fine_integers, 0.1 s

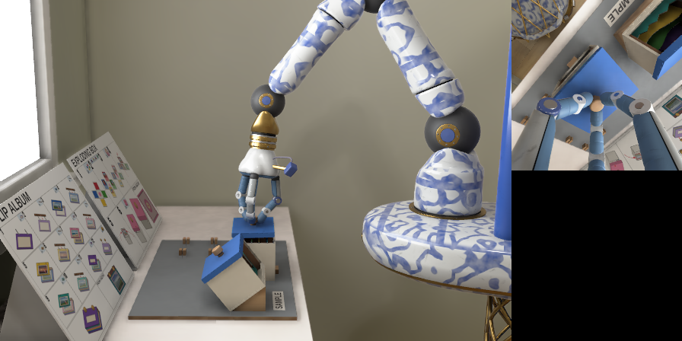R 456 125 134, 6 18 -98, 82 55 15, 14, tips 0 -15 146, 12 7 146, -14 8 146. Base. Camera -2 1423 528, 32 -92 -21, -94 -33 1
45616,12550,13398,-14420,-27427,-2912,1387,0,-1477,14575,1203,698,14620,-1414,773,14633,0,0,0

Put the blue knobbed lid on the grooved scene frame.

45203,12817,12571,-14447,-27497,-2672,0,0,-169,13877,-782,-231,13417,571,-355,13427,-4,0,-1
